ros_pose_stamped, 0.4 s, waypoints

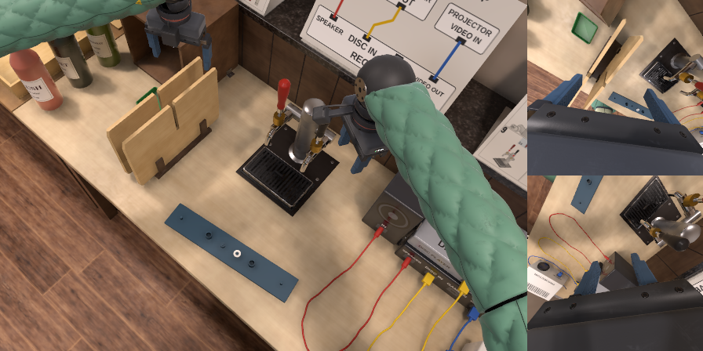R 719 -369 377, -1 0 -100, 84 54 -1, 55. L 875 42 341, 0 0 -100, 0 -100 0, 110. Base. Camera 269 -274 1073, 45 7 -89, 27 -96 6
right_pose: {position: {x: 0.7191, y: -0.3695, z: 0.3767}, orientation: {x: -0.479, y: -0.878, z: 0.002, w: 0.004}}
right_gripper: {position: 0.0553}
left_pose: {position: {x: 0.8754, y: 0.0417, z: 0.3407}, orientation: {x: -1.000, y: 0.000, z: 0.001, w: 0.002}}
left_gripper: {position: 0.1100}
base: {forward: 0.0000, left: 0.0000, turn_left: 0.000}

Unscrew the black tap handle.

right_pose: {position: {x: 0.8027, y: -0.3297, z: 0.3785}, orientation: {x: -0.783, y: -0.622, z: -0.002, w: 0.000}}
left_pose: {position: {x: 0.8752, y: 0.0422, z: 0.3409}, orientation: {x: -1.000, y: -0.001, z: 0.000, w: 0.001}}
base: {forward: 0.0000, left: -0.0008, turn_left: 0.001}
